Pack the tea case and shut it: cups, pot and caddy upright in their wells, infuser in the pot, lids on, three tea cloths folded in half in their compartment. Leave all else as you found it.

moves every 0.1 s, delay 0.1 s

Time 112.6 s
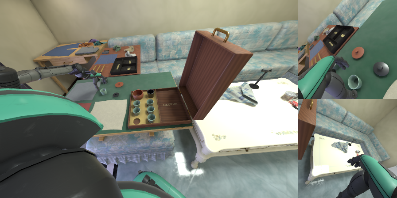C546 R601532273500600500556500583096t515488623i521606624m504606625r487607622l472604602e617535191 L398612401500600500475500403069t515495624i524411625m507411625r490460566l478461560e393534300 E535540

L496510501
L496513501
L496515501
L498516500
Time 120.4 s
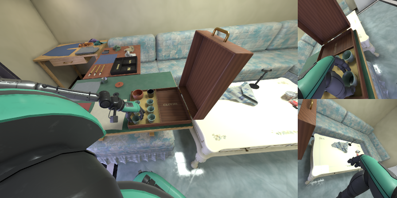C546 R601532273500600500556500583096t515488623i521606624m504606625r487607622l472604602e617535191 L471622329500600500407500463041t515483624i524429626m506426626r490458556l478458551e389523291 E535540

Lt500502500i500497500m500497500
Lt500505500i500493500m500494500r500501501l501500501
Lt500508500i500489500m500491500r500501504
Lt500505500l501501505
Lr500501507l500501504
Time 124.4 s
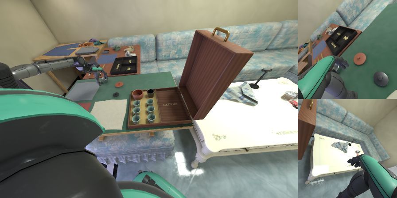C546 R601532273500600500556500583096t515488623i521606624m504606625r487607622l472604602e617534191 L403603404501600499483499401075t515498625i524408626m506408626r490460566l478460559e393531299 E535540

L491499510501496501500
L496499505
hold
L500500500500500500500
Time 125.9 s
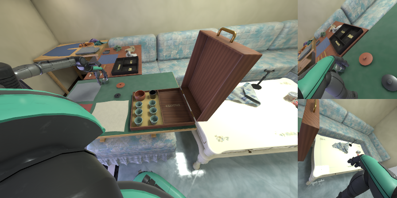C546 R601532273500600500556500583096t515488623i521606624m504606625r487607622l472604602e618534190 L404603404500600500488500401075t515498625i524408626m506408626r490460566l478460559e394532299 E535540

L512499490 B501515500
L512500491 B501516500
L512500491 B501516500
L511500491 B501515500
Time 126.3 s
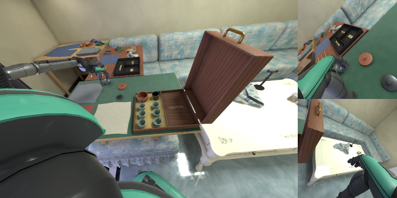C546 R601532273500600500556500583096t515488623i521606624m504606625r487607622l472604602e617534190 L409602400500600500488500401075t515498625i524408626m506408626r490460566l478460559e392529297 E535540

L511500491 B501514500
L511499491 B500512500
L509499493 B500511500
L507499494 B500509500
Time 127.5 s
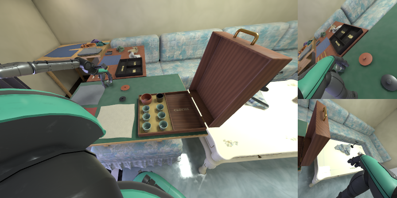C546 R601532273500600500556500583096t515488623i521606624m504606625r487607622l472604602e617534191 L416602395500600500488500401075t515498625i524408626m506408626r490460566l478460559e390525295 E535540

R500502500 L500499500
R501506500e501507501 L500498500e500502498
R501511500e502512503 Le500505497
R501516501e503517504 Le500508497
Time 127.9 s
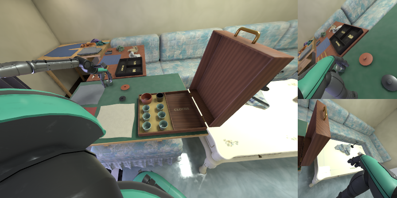C546 R601532273500600500556500583096t515488623i521606624m504606625r487607622l472604602e617535191 L416601395500600500488500401075t515498625i524408626m506408626r490460566l478460559e390524294 E535540

R500516501e503518505 Le500508496
R500517500e504520505 L500498500e501509496
R500517500e504520505 Le501510496
R499516500e504519505 L500499500e501510496
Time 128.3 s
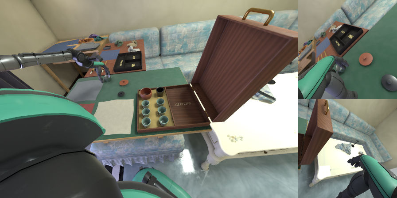C548 R599531270500600500556500583096t515488623i521606624m504606625r487607622l472604602e616533189 L413591391500600500488500401075t515498625i524408626m506408626r490460566l478460559e388518289 E535540

R499513499e503515504 Le501508497
R499510498e502512503 L500501500e501507498
R499504499e501507502 Le501504499
R499500499e501503500
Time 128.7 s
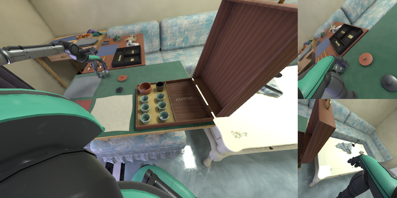C549 R597529267500600500556500583096t515488623i521606624m504606625r487607622l472604602e616533188 L411584388500600500489500401075t515498625i524408626m506408626r490460566l478460559e387515285 E535540

hold
hold
hold
L498501505500499500500t500501500
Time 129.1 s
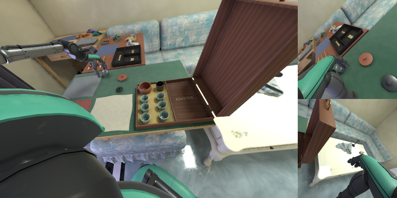C549 R597528267500600500556500583096t515488623i521606624m504606625r487607622l472604602e616533188 L411584388500600500489500401075t515498625i524408626m506408626r490460566l478460559e387515285 E535540

L496501510500498500500
L493502517500497500500
L491502522500496500500t500501500i500499500m500499500
L489502528500496501500
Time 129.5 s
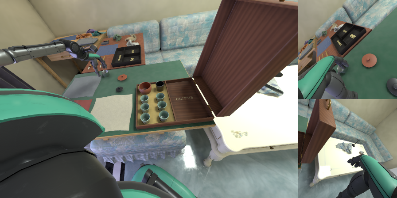C549 R597528267500600500556500583096t515488623i521606624m504606625r487607622l472604602e616533188 L408584393501600500492500400076t515499625i524408626m506408626r490460566l478460559e388517288 E535540

L488502533500495501500t500501500m500498500
L486502536501494500500
L485502537501493500500t500501500i500499500
L485504535501494501500
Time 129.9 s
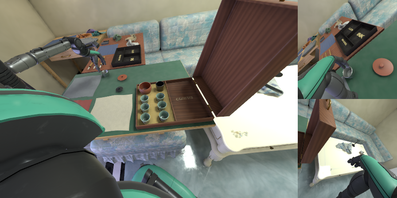C549 R597528267500600500556500583096t515488623i521606624m504606625r487607622l472604602e616533188 L403585407501600499500499400079t515500625i524407626m506406626r490460566l478460559e392529298 E535540

L488506532501494501500
L492510523
L495514514
L496513507
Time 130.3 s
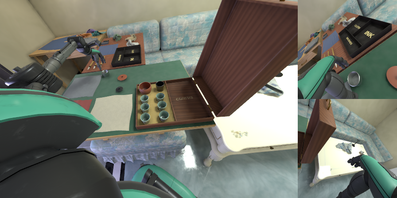C550 R597529267500600500556500583096t515488623i521606624m504606625r487607622l472604602e616533188 L398589418501600499506499400080t515501624i524406626m506406626r490460566l478460559e404541310 E535540

L498511504
L498506502
L500502501
hold
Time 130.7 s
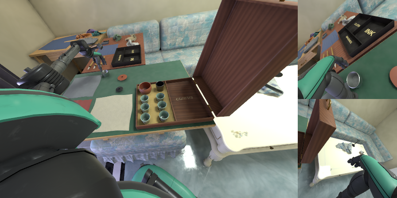C549 R597528267500600500556500583096t515488623i521606624m504606625r487607622l472604602e616533188 L397593420500600500506500400080t515501624i524406626m506406626r490460566l478460559e408544313 E535540

hold
hold
hold
L497504502t500499500i500499499
L495509504t500494501i499501500m500502500r500500499l501500499
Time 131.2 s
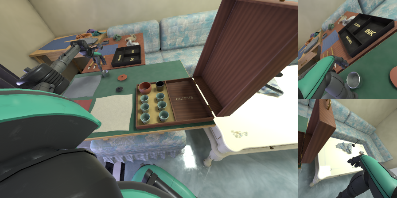C549 R597529267500600500556500583096t515488623i521606624m504606625r487607622l472604602e616533188 L397593420500600500506500400080t515501624i524406626m506406626r490460566l478460559e408544312 E535540

L496514505t501500500i500499500m500500499r499500500l501501501
L496516504t500495500i500502500m500502499l501500500
L497515502t500501500i500501500m500501500l500500501
L499513500t500498500m500503500
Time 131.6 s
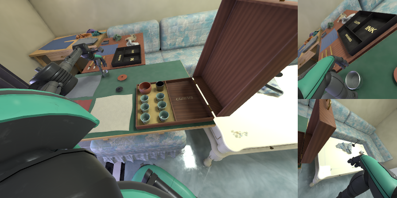C550 R597529267500600500556500583096t515488623i521606624m504606625r487607622l472604602e616533188 L395599422500600500506500400075t515497625i524407626m506407625r490460566l479461559e413546316 E535540

L500512500t500502500m500500501
L500510500m500499500
L500506500
hold
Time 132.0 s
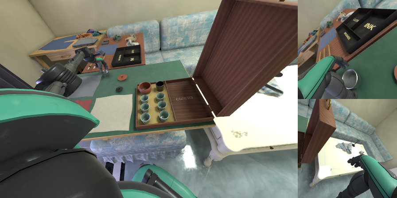C549 R597529267500600500556500583096t515488623i521606624m504606625r487607622l472604602e616533188 L395604422500600500506500400076t515498625i524407626m506408626r490460566l479461560e416547317 E535540

hold
hold
L500501500t500497500i500504500m500505500
L500501501t500494500i500506500m500508500
Lt500490500i500511500m500512500
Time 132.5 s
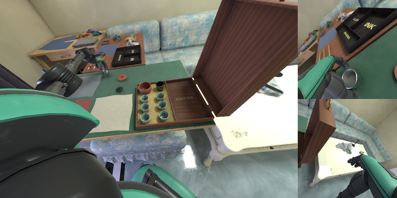C549 R597529267500600500556500583096t515488623i521606624m504606625r487607622l472604602e616533188 L395605422500600500506500400073t515497625i524409626m506410625r490460566l479461560e416548317 E535540

L500500500t500490500i500511500m500512500
Lt500491500i500511500m500511500
Lt500491500i500504500m500505500
Lt500502500m500501500
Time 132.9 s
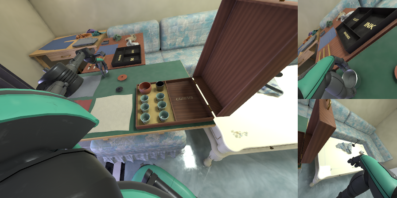C549 R597529267500600500556500583096t515488623i521606624m504606625r487607622l472604602e616533188 L395605422500600500506500400053t515489625i524422626m506421626r490460566l479461560e417547318 E535540

Lt500497499i500501499m500502499l500500499
Lt500493499i500504499m500505498r500500497l500500498
Lt501488499i500505500m500506499l501500497
Li499504500m500505499
Lt500487499i499506500m500507499r500500497l501499498
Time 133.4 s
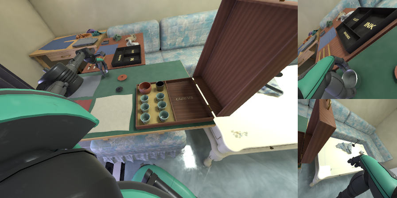C549 R597529267500600500556500583096t515488623i521606624m504606625r487607622l472604602e616533188 L395605422500600500506500400052t515489624i524422625m506422625r490460564l478461558e417547317 E535540

Lm500508499l501499498
Lr500500497l500500498
Lr500500497l500500498
hold
